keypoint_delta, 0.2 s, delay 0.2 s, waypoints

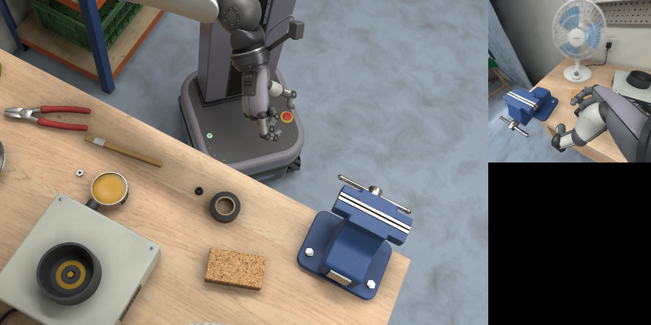R 161 770 419, 72 68 -16, -38 19 -91, 27, tips 13 12 91, 13 65 92, 5 37 63, -9 34 55. Camera 1002, 10 91 40, 99 -11 0

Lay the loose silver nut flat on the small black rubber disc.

R422532500464533489460530509t501505500i501493500m500500500r500500500
